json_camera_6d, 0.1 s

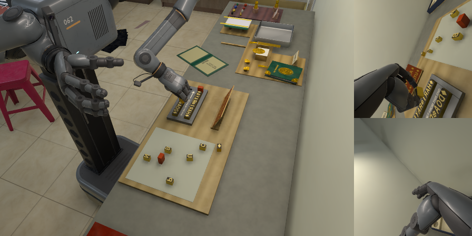R -133 -78 532, 99 13 -2, -11 70 -71, 96, tips 17 -13 122, 29 106 123, 6 107 125, -18 107 121. L 22 -87 1092, 39 43 82, -76 -36 55, 9, tips 17 -28 123, 25 -64 125, 6 -44 69, -13 -41 61. Camera 849, -5 -68 -73
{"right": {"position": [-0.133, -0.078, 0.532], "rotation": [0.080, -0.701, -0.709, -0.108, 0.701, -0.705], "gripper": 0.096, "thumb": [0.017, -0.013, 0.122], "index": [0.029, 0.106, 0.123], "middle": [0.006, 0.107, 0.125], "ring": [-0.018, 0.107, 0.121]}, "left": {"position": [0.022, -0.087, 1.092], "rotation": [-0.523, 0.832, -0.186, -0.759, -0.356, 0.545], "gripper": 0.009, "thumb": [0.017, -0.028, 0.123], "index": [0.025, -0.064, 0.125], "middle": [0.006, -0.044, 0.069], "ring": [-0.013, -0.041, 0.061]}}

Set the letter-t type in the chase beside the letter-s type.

{"right": {"position": [-0.134, -0.077, 0.531], "rotation": [0.080, -0.701, -0.709, -0.108, 0.701, -0.705], "gripper": 0.096, "thumb": [0.017, -0.013, 0.122], "index": [0.029, 0.106, 0.124], "middle": [0.006, 0.107, 0.125], "ring": [-0.018, 0.107, 0.121]}, "left": {"position": [0.027, -0.109, 1.113], "rotation": [-0.394, 0.888, -0.236, -0.853, -0.258, 0.454], "gripper": 0.000, "thumb": [0.017, -0.031, 0.123], "index": [0.025, -0.059, 0.124], "middle": [0.006, -0.044, 0.069], "ring": [-0.013, -0.041, 0.061]}}
